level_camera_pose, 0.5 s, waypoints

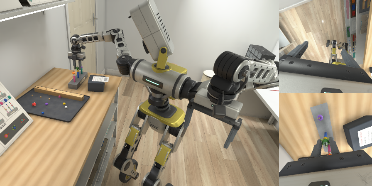R -395 621 1308, 0 100 0, 99 0 -13, 27. L 231 368 418, 0 100 0, -81 0 58, 110. Base. Camera 742, 5 52 85, 99 -10 0
R401655577500600500599500487027 L558592354500600500419500558110 B500500500

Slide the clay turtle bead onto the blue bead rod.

R401656577500600500599500488038 L558592355 B499500500
